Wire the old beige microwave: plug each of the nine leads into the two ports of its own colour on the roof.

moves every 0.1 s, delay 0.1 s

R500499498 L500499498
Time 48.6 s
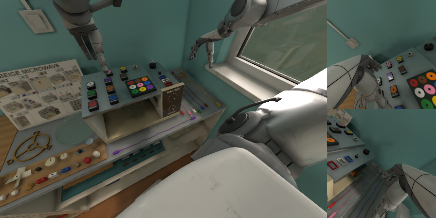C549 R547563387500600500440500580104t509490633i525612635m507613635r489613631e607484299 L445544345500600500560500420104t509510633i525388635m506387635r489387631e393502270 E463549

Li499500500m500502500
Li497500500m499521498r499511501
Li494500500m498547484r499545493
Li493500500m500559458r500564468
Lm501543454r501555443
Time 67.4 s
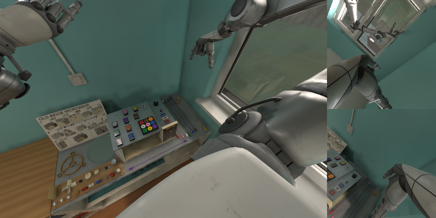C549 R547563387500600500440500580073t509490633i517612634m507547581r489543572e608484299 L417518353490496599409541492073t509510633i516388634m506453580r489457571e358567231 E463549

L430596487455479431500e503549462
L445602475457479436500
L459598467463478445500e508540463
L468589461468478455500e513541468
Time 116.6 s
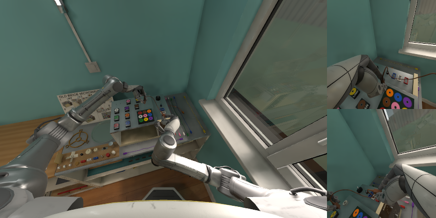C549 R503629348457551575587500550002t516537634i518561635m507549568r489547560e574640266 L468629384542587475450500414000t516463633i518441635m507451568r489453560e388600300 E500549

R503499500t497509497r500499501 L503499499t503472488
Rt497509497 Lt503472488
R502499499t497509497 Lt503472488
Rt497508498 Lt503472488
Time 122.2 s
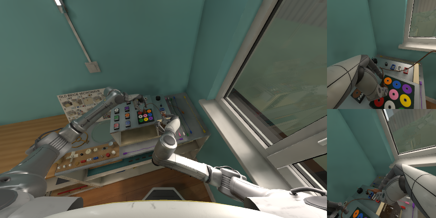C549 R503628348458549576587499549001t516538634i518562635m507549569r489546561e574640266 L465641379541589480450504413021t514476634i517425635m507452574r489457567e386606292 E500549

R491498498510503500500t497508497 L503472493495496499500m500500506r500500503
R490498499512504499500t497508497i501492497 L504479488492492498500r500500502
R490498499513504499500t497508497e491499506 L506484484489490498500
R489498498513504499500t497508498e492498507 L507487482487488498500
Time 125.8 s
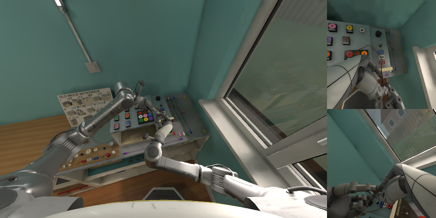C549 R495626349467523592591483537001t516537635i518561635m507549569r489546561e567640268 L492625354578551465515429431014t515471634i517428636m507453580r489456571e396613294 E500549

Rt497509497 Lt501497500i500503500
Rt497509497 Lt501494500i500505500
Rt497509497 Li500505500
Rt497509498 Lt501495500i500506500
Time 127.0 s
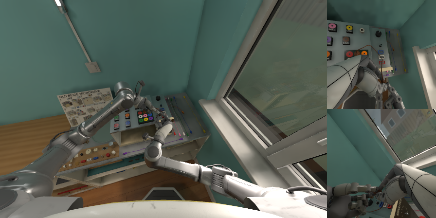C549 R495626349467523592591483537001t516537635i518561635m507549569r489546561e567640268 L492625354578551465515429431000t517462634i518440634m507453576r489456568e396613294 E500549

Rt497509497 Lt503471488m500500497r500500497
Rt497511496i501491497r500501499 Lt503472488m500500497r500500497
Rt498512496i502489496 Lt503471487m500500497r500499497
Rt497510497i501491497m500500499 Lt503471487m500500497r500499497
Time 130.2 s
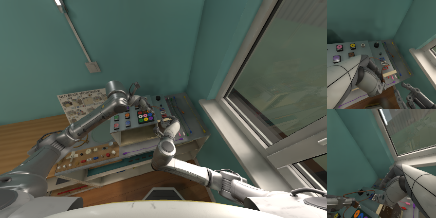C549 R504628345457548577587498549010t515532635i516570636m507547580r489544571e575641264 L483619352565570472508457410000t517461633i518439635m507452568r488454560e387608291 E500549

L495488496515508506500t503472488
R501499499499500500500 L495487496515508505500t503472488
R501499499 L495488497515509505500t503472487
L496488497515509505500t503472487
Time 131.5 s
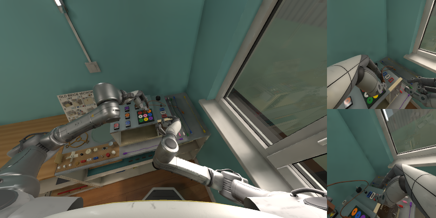C549 R505628345457550575587500550010t515532635i516570636m507547580r489544571e575641264 L478610351548587494488500401000t517461633i518439635m507452568r488454560e379603288 E500549

Lt503472488
R505502500 L499500502t503472488
R511505502499500500500 L495502508t503472488
R522510505497500499500 L488505518501500500500t503472488
R533516509495501499500e528495496 L482508529501501501500t503472488
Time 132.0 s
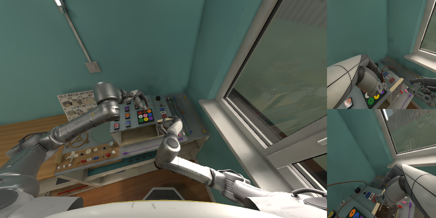C549 R509631346457552574587500550010t515532635i516570636m507547580r489544571e579641262 L475611355548587494487500401000t517461633i518439635m507452568r488454560e378602288 E500549

R541521512494501499500e535492495 L477511536502501501500t503472488
R544523513494501498500e537491494 L475512539t503472488
R545523512494500498500e536490493 L474512540502501501500t503472488
R546523512494500498500e535488493 L473511540t503472488
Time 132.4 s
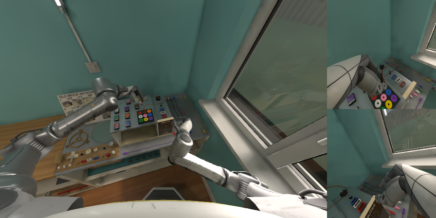C549 R527641352459559569587503549010t515532635i516570636m507547580r489544571e594637259 L464617372547588494485501401000t517461633i518439635m507452568r488454560e376598289 E500549

R545522512494501498500e532487494 L473511540502501501500t503472488
R544523513494501498500e529486496 L473511540t503472488
R537525517493501498500e522488503 L473512540502500501500t503472488
R529526522492501498500e512490512 L474512541503500501500t503472488
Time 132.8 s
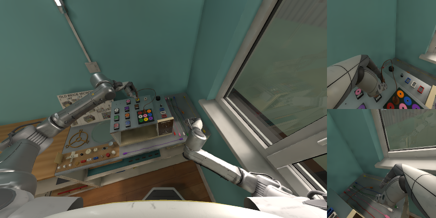C549 R544652358461567564588505548010t515532635i516570636m507547580r489544571e607631258 L452622389546589495484503401000t517461633i518439635m507452568r488454560e376594293 E500549

R518527529491501497500e500493522 L477512537t503472488
R509529535490501497500e490496530 L481511530502498501500t503471488i505528487
R504529537490501497500e483497535 L490510517502494501500t503471488
R502528536490501497500e481496535 L501509502501490501500t503471487i505528486
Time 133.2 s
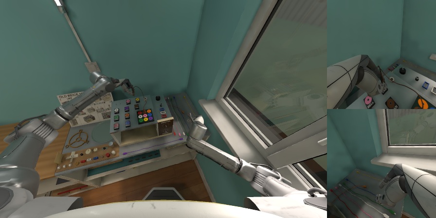C549 R550665372465576554588508546010t515532635i516570636m507547580r489544571e604629268 L445627402546589498487505401000t517461634i517439635m507452568r488454560e380593297 E500549

R501522529492501497500e482495530 L508506492501489501500t504470487i506529486
R501515519495501498500e487496522 L509504490501491500500t504470487
R500508509497500499500 L507501492501494500500t504470487
L504500496t504470487
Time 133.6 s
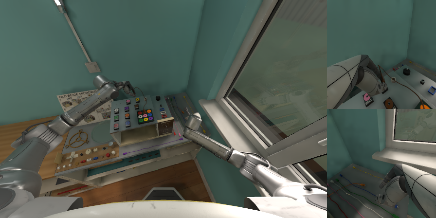C549 R550673381467582547589510544010t515532635i516570636m507547580r489544571e599628277 L447629400545589505500506400000t517461634i517439635m507452568r488454560e382599294 E500549

R500499500 Lt504470487
Lt504470487
Lt504470487
Lt504470487
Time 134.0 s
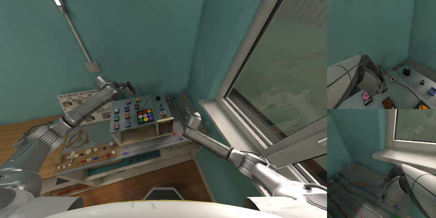C549 R550673381467582547589510545010t515532635i516570636m507547580r489544571e599628277 L448629400545589505500506400000t517461634i517439635m507452568r488454560e382599294 E500549

L500499498t504470487
L500502495t503471487
L501507491t503471487
L501514487t503471487i505528486
L500520486t503471488e499508491
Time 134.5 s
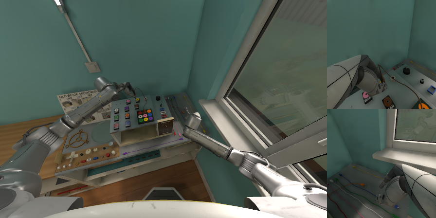C549 R550673381467582547589510545010t515532635i516570636m507547580r489544571e599628277 L448632398545589505500506400000t517461634i517439635m507452568r488454560e381601291 E500549

L500524490t503471488
L500524494t503471488
R501500499 L501522496t503471488
L501516498t503472488i504528487
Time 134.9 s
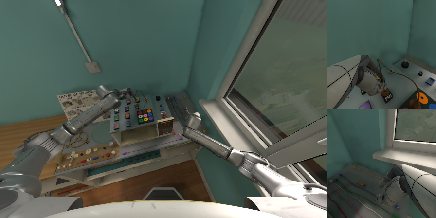C549 R550673381467582547589510545010t515532635i516570636m507547580r489544571e599628277 L447642395545589505500506400000t517461634i519439635m507452568r488454560e382606288 E500549

L501511499t503473488i504527487
L500508498t503474489i504526488
L500506497t503475490i505525489
L500506498t503476490i505524489
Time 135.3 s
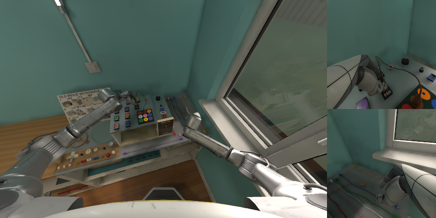C549 R550673381467582547589510545010t515532635i516570636m507547580r489544571e599628277 L447646395545589506500506400000t517461634i517439635m507452568r488454560e383607287 E500549

Lt502476490
Lt502476491
Lt502476490
Lt502474489i505526488
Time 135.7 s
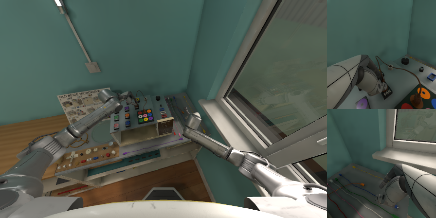C549 R550673382467582547589510545010t515532635i516570636m507547580r489544571e599628278 L447647395545589506500506400000t517461634i517439635m507452568r488454560e383607288 E500549

L500505498t502473489
L500506498t502472488i505527487
L500507498t502472488i505528487
Lt502472488
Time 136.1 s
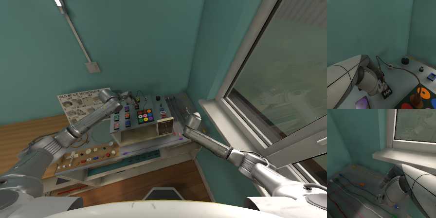C549 R550673382467582547589510545010t515532635i516570636m507547580r489544571e599628278 L447647395545589506500507400000t517461634i518439635m507452568r488454560e383608288 E500549

Lt502472488
Lt502473488
Lt502473489
Lt501474489i504527487
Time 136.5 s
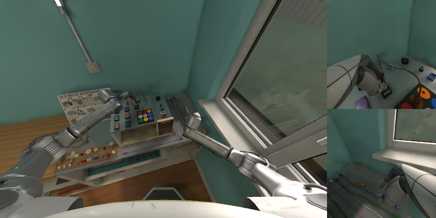C549 R550673382467582547589510545010t515532635i516570636m507547580r489544571e599628278 L447647395545589506500507400000t517460634i518439636m507452568r488454560e383608288 E500549

L500503498t501474489
L500500499t501474489
L500497500t501475490
L500495500t501475490i504526488
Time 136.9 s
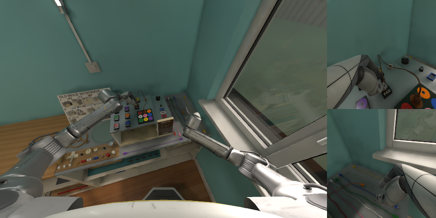C549 R550673382467582547589510545010t515532635i516570636m507547580r489544571e599628278 L447646395545589505500506400000t517460634i518439636m507452568r488454560e383607288 E500549

L500496500t501475490
L500499500t501475490
L501503499t501475490i505525489
L501505499t501476490i505524489
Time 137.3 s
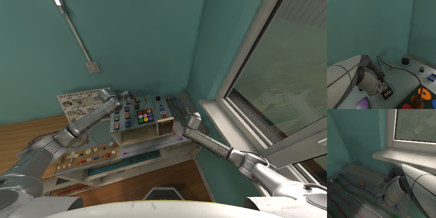C549 R550673381467582547589510545010t515532635i516570636m507547580r489544571e599628277 L447646395545589505500506400000t517461634i517439635m507452568r488454560e383607288 E500549

Lt501476490
Lt501476491
L500504499t501475490i505526488
Lt501473489i505527487
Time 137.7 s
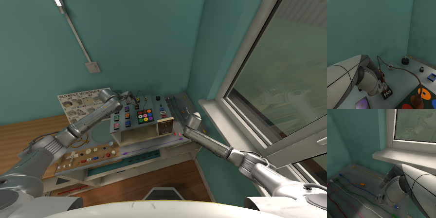C549 R550673382467582547589510545010t515532635i516570636m507547580r489544571e599628278 L447647395545589506500506400000t517461634i517439635m507452568r488454560e383607288 E500549

Lt501474489
Lt501474489
L500501499t500474489
L500498499t500474489
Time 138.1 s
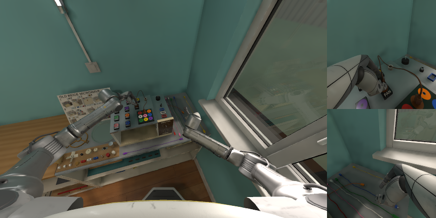C549 R550673382467582547589510545010t515532635i516570636m507547580r489544571e599628278 L447647395545589505500506400000t517461634i518439636m507452568r488454560e383607288 E500549

L500496498t500473489i504528487
L500495497t500473489
L500497497t500473489i504527487
L501500496t500474489i504526487
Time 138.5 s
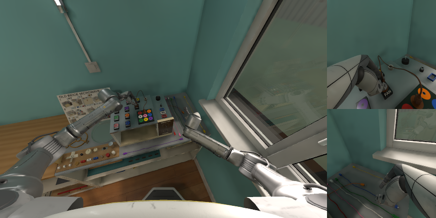C549 R550673381467582547589510545010t515532635i516570636m507547580r489544571e599628277 L447646394545589505500506400000t517461634i518439636m507452568r488454560e383607287 E500549

L501505496t500476491i504524489
L501507497t500477491i504523490
Lt500477491
Lt500477491
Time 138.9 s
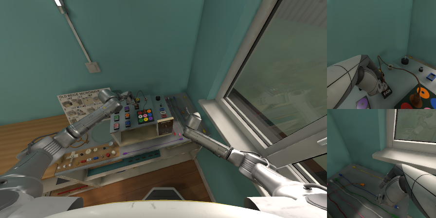C549 R550673382467582547589510545010t515532635i516570636m507547580r489544571e599628278 L447646394545589506500507400000t517461634i517439635m507452568r488454560e383608287 E500549

Lt500477491
Lt500476490i505524489
L500504498t500476490
L500501498t499476490
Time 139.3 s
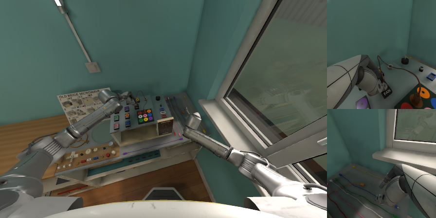C549 R550673382467582547589510545010t515532635i516570636m507547580r489544571e599628277 L447646394545589506500507400000t517461634i517439635m507452568r488454560e383608287 E500549

L500499499t500474489i505525488
L500496499t500473489i505526488
L499495499t500472488
L499497500t500472488i505526487
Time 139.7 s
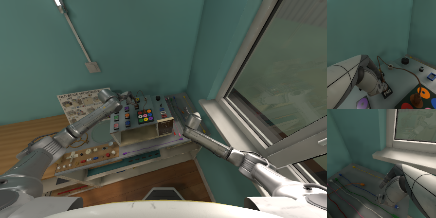C549 R550673381467582547589510545010t515532635i516570636m507547580r489544571e599628277 L447646394545589505500506400000t517462634i517440635m507452568r488454560e382607287 E500549

L499501499t500473489i505526488
L500505498t499474489i504525488
L501507499t499474489
L500506499t499474489
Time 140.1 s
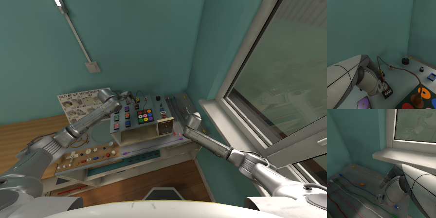C549 R550673382467582547589510545010t515532635i516570636m507547580r489544571e599628278 L447646395545589506500506400000t517461634i519440635m507452568r488454560e383607287 E500549

Lt499474489
Lt500473489i503526488
Lt500472488i503526487
Lt499472488
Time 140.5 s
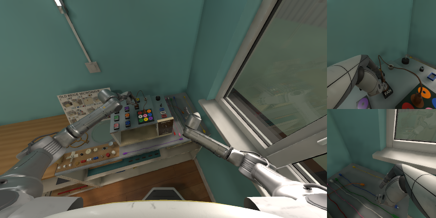C549 R550673382467582547589510545010t515532635i516570636m507547580r489544571e599628278 L447647395545589506500506400000t517461634i518440635m507452568r488454560e383607287 E500549

Lt500473489
Lt499473489i505527487
Lt499472488
L500501499t499472488
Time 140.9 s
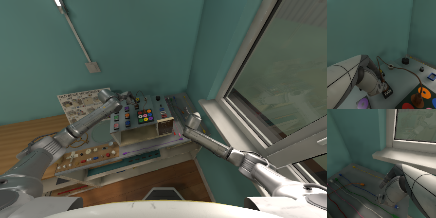C549 R550673382467582547589510545010t515532635i516570636m507547580r489544571e599628278 L447647395545589506500506400000t517461634i518440635m507452568r488454560e383607287 E500549

L501498499t499473488
L501496499t499473488
L502495499t499473488
L503497499t499472488
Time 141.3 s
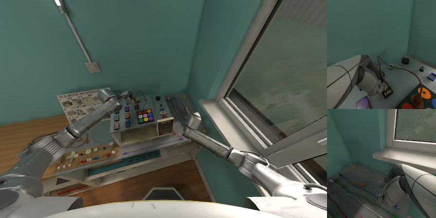C549 R550673381467582547589510545010t515532635i516570636m507547580r489544571e599628277 L447646394545589505500506400000t517462634i518440635m507452568r488454560e383607287 E500549

L503500498t499471488
L502505498t499471487i504528486
L501507498t499470487
Lt499471487
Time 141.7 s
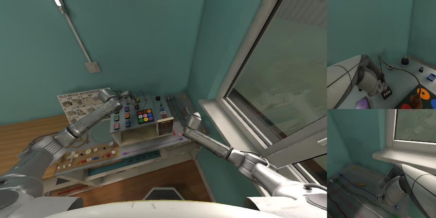C549 R550673381467582547589510545010t515532635i516570636m507547580r489544571e599628277 L448646395545589506500506400000t517461634i519440635m507452568r488454560e383608288 E500549

Lt499471488i504528486
Lt499471488
Lt499471488
Lt499471488
